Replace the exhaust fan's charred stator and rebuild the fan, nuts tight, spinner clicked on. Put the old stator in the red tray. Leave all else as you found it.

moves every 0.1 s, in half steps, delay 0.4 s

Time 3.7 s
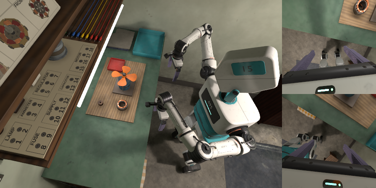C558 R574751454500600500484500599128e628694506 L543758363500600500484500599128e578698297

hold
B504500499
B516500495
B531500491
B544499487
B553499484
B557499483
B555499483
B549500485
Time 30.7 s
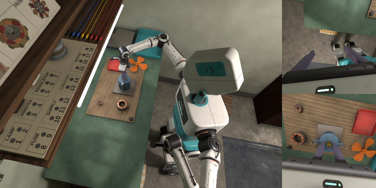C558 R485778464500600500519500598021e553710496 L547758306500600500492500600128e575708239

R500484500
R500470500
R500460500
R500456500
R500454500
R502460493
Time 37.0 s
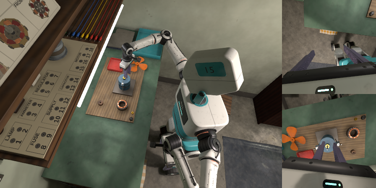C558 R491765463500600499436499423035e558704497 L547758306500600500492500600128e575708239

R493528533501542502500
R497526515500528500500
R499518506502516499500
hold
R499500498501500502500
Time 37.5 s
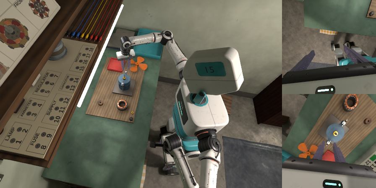C558 R488770478500600499403500477035e560707499 L547758306500600500492500600128e575708239

R500500500
R500500500
hold
hold
R502508499500504500500
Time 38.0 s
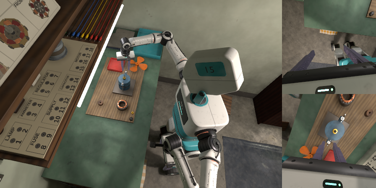C558 R488772479500600500401500484035e560707499 L547758306500600500492500600128e575708239

R502518499500506500500
R503528500500506500500
R502532499500504500500
R500528500
R500520500
R500512500
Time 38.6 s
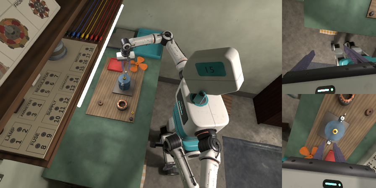C558 R488774479500600500401500487035e561709500 L547758306500600500492500600128e575708239

hold
hold
R500500500
hold
hold
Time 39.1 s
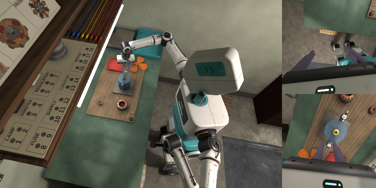C558 R488780479500600500401500488035e560710500 L547758306500600500492500600128e575708239

hold
R500500500500500500464
hold
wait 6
R500500500499476498500e497492497
R500500500499432498500
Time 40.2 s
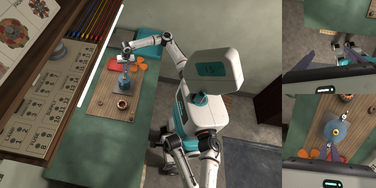C558 R488780479500600500401500488015e561710500 L547758306500600500492500600128e575708239

R500500500500402500500
R500500500500392500500
R500500500500388500500
R500500500500390500500e503498500
R500500500500392500500
R502500499498390501500
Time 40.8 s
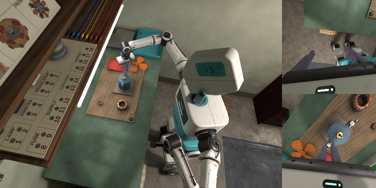C558 R488780479500600500421500439015e560710500 L547758306500600500492500600128e575708239

R500500500498416501500
R500500500500460500500
hold
hold
R500500500500500500525
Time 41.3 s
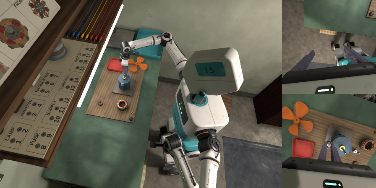C558 R488780479500600500511500401015e560711500 L547758306500600500492500600128e575708239

hold
hold
hold
hold
hold
R504500502
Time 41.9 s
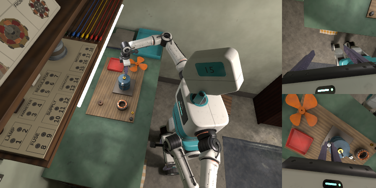C558 R488780479500600500521500402029e560711500 L547758306500600500492500600128e575708239

R516498510
R529498520
R525498531
R513500541
R494500543
R480500539
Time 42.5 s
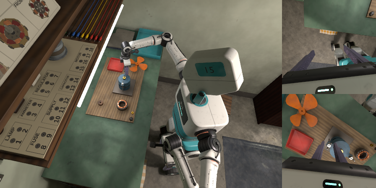C558 R491780480500600500520500402040e564712502 L546758306500600500492500600128e575708239

R466500522e472484487
R460500501e465480482
R457500494e463480479
R457500488e463488479
R472500474
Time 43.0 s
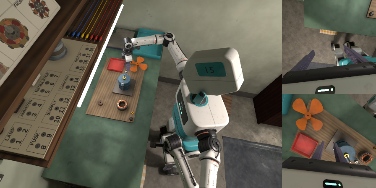C558 R490780490500600500521500402040e563712501 L547758306500600500492500600128e575708239

R487500462
R505498455
R519498459
R531500478
R542500497
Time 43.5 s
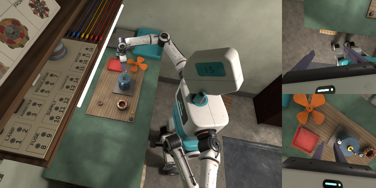C558 R481780486501600500521500402039e555709496 L547758306500600500492500600128e575708239

R545500508
R541500513
R528500526
R513500538
R497500544
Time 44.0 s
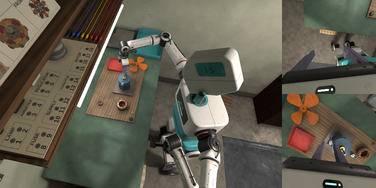C558 R488780480500600500521500402040e562711500 L546758306500600500492500600128e575708239

R480500539
R466500522
R458500503e462480482
R457500494
R457500488
